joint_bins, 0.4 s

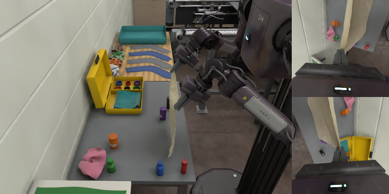R joints -10 25 -22 141 -10 -91 -46, 412 -136 345, 59 0 -81, 81 0 59, 2. L joints -11 25 -21 142 -11 -90 -47, 411 142 345, 59 0 -81, -81 0 -59, 2. Torso joints 929. Base. Camera 503 854 905, 4 -81 -59, -100 -3 -2

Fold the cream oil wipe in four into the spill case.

128 128 128 128 128 128 128 0 128 128 128 128 128 128 128 2 128 128 128 128
